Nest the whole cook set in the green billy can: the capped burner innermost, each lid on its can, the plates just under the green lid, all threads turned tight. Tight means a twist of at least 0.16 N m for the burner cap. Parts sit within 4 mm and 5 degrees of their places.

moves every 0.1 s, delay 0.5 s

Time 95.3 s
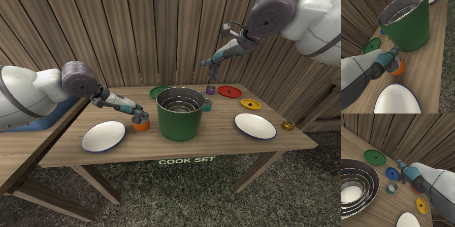C539 R550550367500600500493500600000t573628591i530615655m506615654e649516279 L451594342490599489435485426000t573372591i530389655m506339647e344544265 E496539

hold
Li500508500
Li500508500
Li501508500m499500499
hold
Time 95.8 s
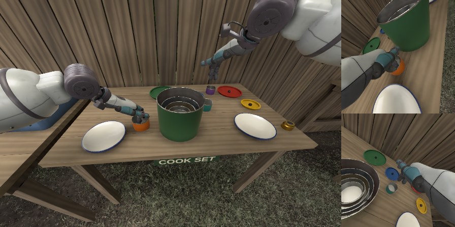C539 R550550367500600500493500600000t573628591i530615655m506615654e649516279 L451595342490599489435485426000t573372591i530390655m506339647e344544265 E496539

Lm498497498
Lm497494497
Lm497493496
Lm497492496
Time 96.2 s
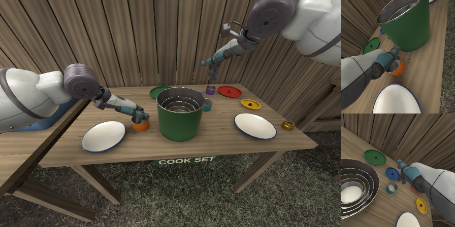C539 R550550367500600500493500600000t573628591i530615655m506615654e649516279 L451595342490599489435485426000t573372591i530398655m507342648e344544265 E496539

Lm497493496
Lm497493496
Lm497493496
L500498500m498494497
L500490500
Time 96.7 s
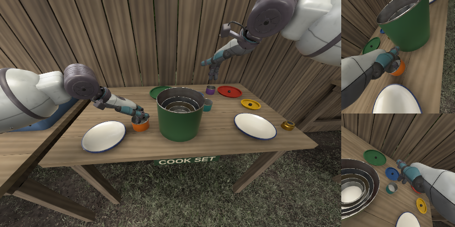C539 R550550367500600500493500600000t573628591i530615655m506615654e649516279 L451595342490599489435485426000t573372591i530399655m506342648e344544265 E496539

L501479500m499494496
L503466500m500493496
L505455500e504481507
L507448500m500494497e505478509
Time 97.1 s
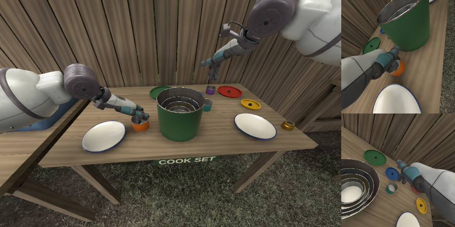C539 R550550367500600500493500600000t573628591i530615655m506615654e649516279 L451595342490599489435485426000t573372591i530398655m505341648e344544265 E496539

L508446500m499494497e507478511
L508446500m498494497e509477512
L510446501m496494497e510476513
L516450501m495494496e514478518
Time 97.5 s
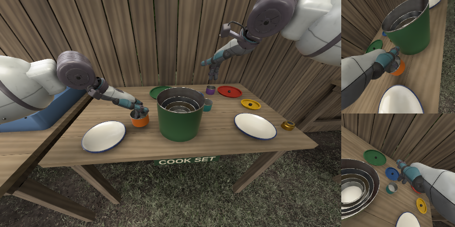C539 R550550367500600500493500600000t573628591i530615655m506615654e649516279 L452581342490599489435485426000t573372591i530398655m507341648e345539267 E496539

L525456500e518478522
L538470501m496494496e524480528
L549486502m498494496e531484534
L554498502m499494497e533490535
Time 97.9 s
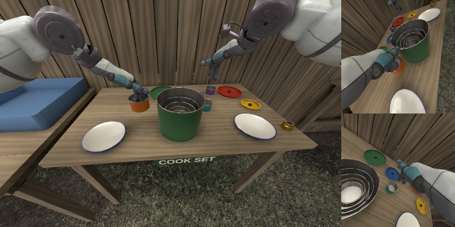C539 R550550367500600500493500600000t573628591i530615655m506615654e649516279 L455558342490599489435485426000t573372591i530398655m507341648e348529272 E496539

L555499502m500494497e536490534
L551501501m501494497e534492530
L545502501m502494496e530495525
L532502500e523495517
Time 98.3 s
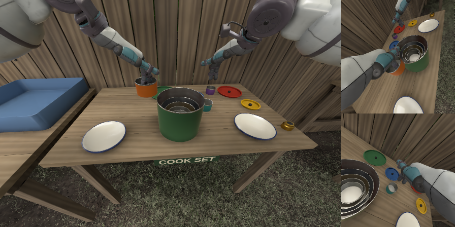C539 R550550367500600500493500600000t573628591i530615655m506615654e649516279 L470545343490599489435485426000t573372591i530398655m504342648e359521284 E496539

L519503500m499494497
L510501500m496496498
L505500500m495497499
L502500500m495496498
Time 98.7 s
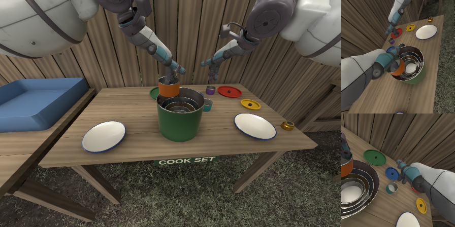C539 R550550367500600500493500600000t573628591i530615655m506615654e649516279 L492545343489599488435484426000t573372591i530398655m507341648e374517298 E496539

L501500500m496496498
Lm497494497
Lm498493496
Lm500493496
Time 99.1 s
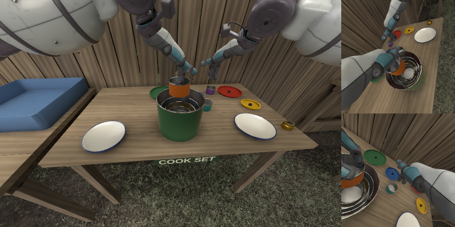C539 R550550367500600500493500600000t573628591i530615655m506615654e649516279 L498546343489599489435484426000t573372591i530398655m506341648e379516301 E496539

Lm501493496
Lm502493496
hold
Lm499494496
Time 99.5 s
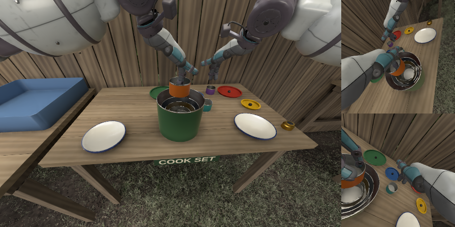C539 R550550367500600500493500600000t573628591i530615655m506615654e649516279 L499546343490599489435485426000t573372591i530398655m505342648e379516301 E496539

Lm496494497
L500501500m497497498
L503508498500499500500i500503500
L507517496m497496498
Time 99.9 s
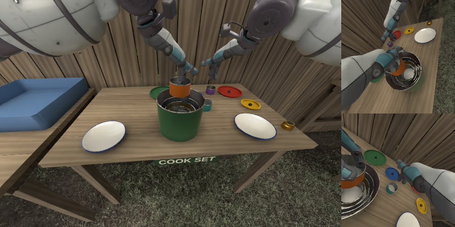C539 R550550367500600500493500600000t573628591i530615655m506615654e649516279 L499546343490599489435485426000t573372591i530398655m508341648e379516301 E496539

L506531496501500501500i500503500m497496498
L503543498e497517501
L500549500
L499549500i500503500m499496498
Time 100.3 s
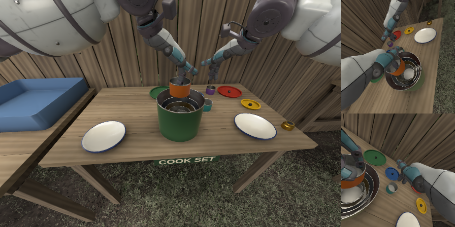C539 R550550367500600500493500600000t573628591i530615655m506615654e649516279 L499547343490599489435485425000t573372591i530398655m506342648e379517301 E496539

L499543500m500496498
L500534500m501496498e496516499
L500527500m501496498
L500524499m501496498
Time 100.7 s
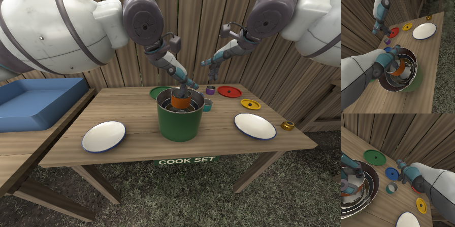C539 R550550367500600500493500600000t573628591i530615655m506615654e649516279 L501564342489599489436484425000t573372591i530398655m505341648e378524302 E496539

L500523499m500497498
L499523499m498497498
R500500500 L499519499m497497498
L499513500
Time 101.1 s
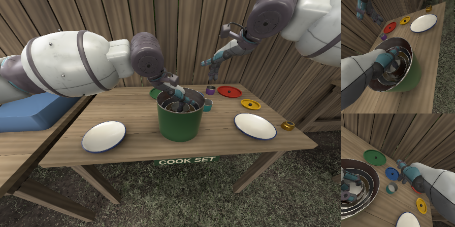C539 R550550367500600500493500600000t573628591i530615655m506615654e649516279 L500580342489599489436484425000t573372591i530397655m507341648e377532302 E496539

L499506500m497497498
Li500502500
hold
Lm499497498
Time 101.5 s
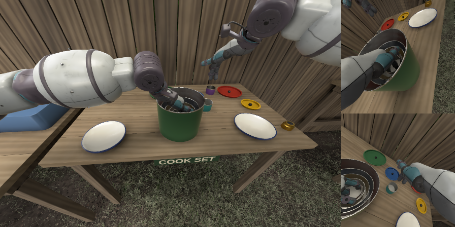C539 R550550367500600500493500600000t573628591i530615655m506615654e649516279 L500589341489599489436484425000t573372591i530398655m506341648e376538302 E496539

Li500498500m500497498
Li500496500
Li500496500m501498499
Li500496500m502500500
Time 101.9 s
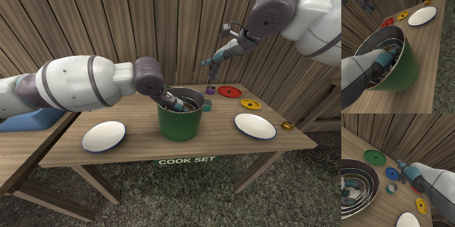C539 R550550367500600500493500600000t573628591i530615655m506615654e649516279 L500591341489599489435485425000t573372591i530397655m505341647e376539301 E496539

Li500496500m501501501
Li500496500
Li500496500
Lm499500500
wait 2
L499491499e499492499
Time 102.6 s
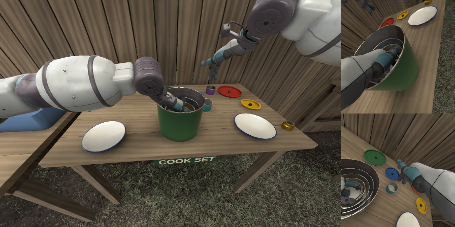C539 R550550367500600500493500600000t573628591i530615655m506615654e649516279 L500591341489599489436485425000t573372591i530389655m507340647e376539301 E496539

L498481498e500485499
L499467498
L500458499
L501451500
L500450500e504472500
L500453500e505473500
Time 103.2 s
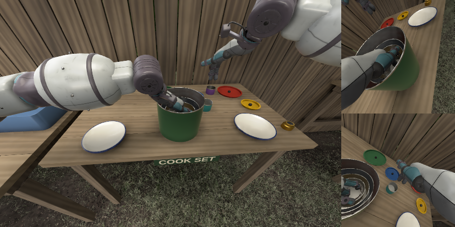C539 R550550367500600500493500600000t573628591i530615655m506615654e649516279 L500587341489599490436485425000t573372591i530388655m506340647e376536301 E496539

L500459500e505478500
L500471500e504484500
L501483500
L500492500
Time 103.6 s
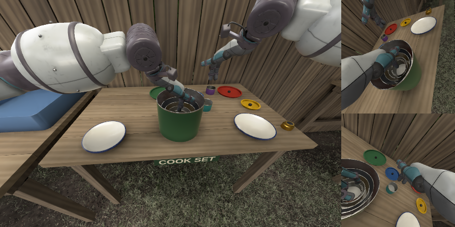C539 R550550367500600500493500600000t573628591i530615655m506615654e649516279 L499567341489599490436485425000t573372591i530388655m506340647e377526301 E496539

L500495501
L500497500
hold
hold
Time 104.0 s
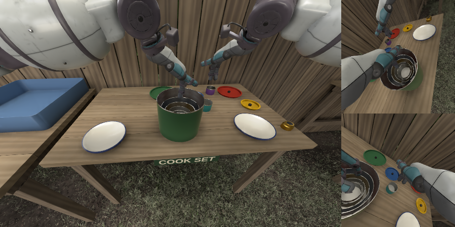C539 R550550367500600500493500600000t573628591i530615655m506615654e649516279 L500554341489599489435485425000t573372591i530388655m506340647e378519301 E496539

hold
Ri500502500m500509500
Rm500515499
Rm500515499
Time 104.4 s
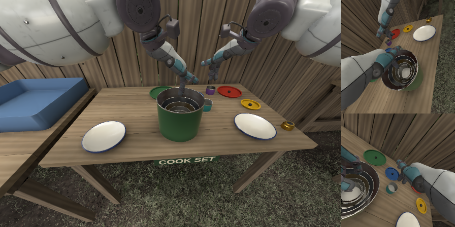C539 R550550367500600500493500600000t573628591i530615655m506615654e649516279 L500552341489599489436485425000t573372591i530388655m506340647e378518301 E496539

Rm500515498
Rm500515497
Rm500513497
Rm500510498
Rm500507499
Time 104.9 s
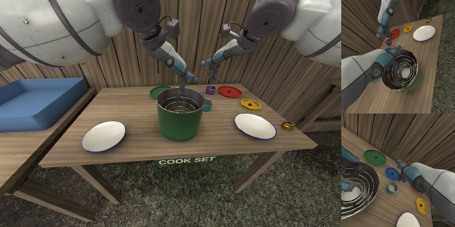C539 R550550367500600500493500600000t573628591i530616655m506628654e649516279 L500552341489599489436485425000t573372591i530388655m506340647e378518301 E496539

Rm500506499
Rm500505499
Rm500505499
Rm500504499
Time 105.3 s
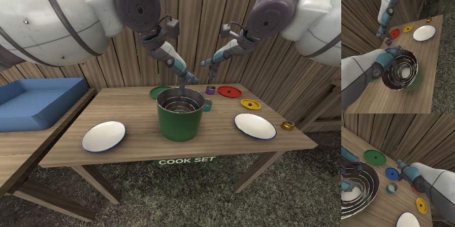C539 R550550367500600500493500600000t573628591i530616655m506645651e649516279 L500552341489599489436485425000t573372591i530388655m506340647e378518301 E496539

Rm500504499 L498500501
R503505503499497500500m500503500 L491499503500500499500
R506510506499493500500 L483498506501501499500
R509517509498488500500 L471498510502501498500
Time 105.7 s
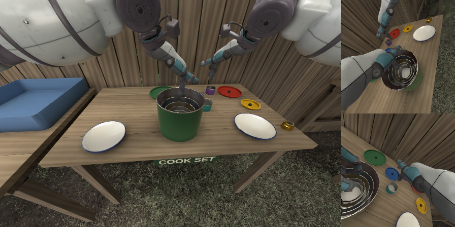C539 R550550367500600500493500600000t573628591i530616655m506652650e649516279 L500552341489599489436485425000t573372591i530388655m506340647e378518301 E496539

R512522511498485500500 L461499514502502498500
R514525514498483500500 L455499516502503497500e467512473
R515526515497482499500 L452498517502503497500e468510471
R516526515497481499500e503515499 L451498517503502497500e471510471
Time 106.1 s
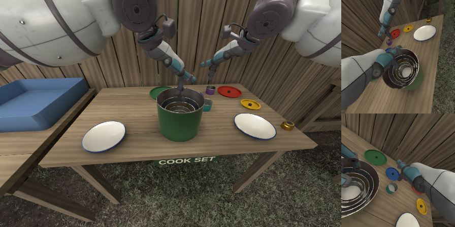C539 R551552368500600499488501599000t573628591i530616655m506656649e650517278 L496552342490599490435486425000t573372591i530388655m506340647e375520299 E496539

R516526515498481499500e502514501 L452498517503502497500e473513472
R516527514498481499500e500513503 L452498517502503497500e476512473
R515526514498482499500e498511505 L454498517502503498500e480510476
R514525514498483499500e495510508 L461499514502502498500e484508480
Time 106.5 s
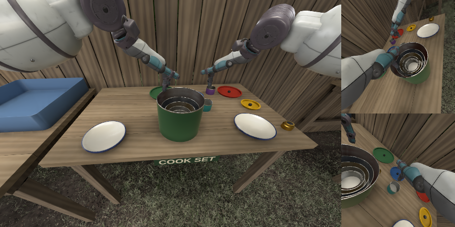C539 R557562373502600495464505593000t573628591i530616655m506656649e652522276 L478551349494600494432491428000t573372591i530388655m506340647e362525288 E496539

R512522512498485498500e495509508 L470499511502501498500e488505484
R509515509499489499500 L480499507
R506510505499493499500 L489500504
R504506503500496499500 L496500501500500500500
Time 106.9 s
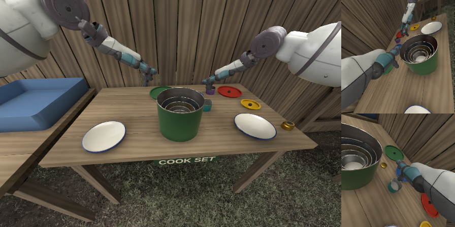C539 R564574380505600493439509579000t573628591i530616655m506656649e652528277 L457550357498600498429497430000t573372591i530388655m506340647e351530277 E496539

R502503501
R501501500500499500500 L500500500
R500500500
hold
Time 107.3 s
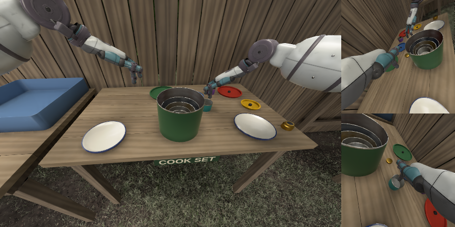C539 R568581383508599492426512567000t573628591i530616655m506656649e651531280 L448550360500600500428500431000t573372591i530388655m506340647e348532272 E496539

hold
hold
R499508500
R497516500
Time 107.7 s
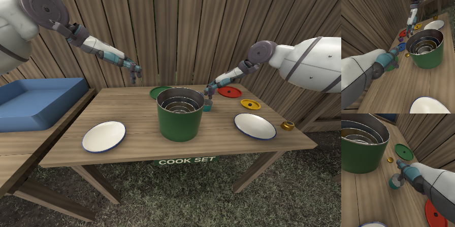C539 R569582384509599492425512565000t573628591i530616655m506656649e650531280 L448550360500600500428500431000t573372591i530388655m506340647e348532272 E496539

R497519500
R499518501
R499517500
R499516500
R498512501e499497501
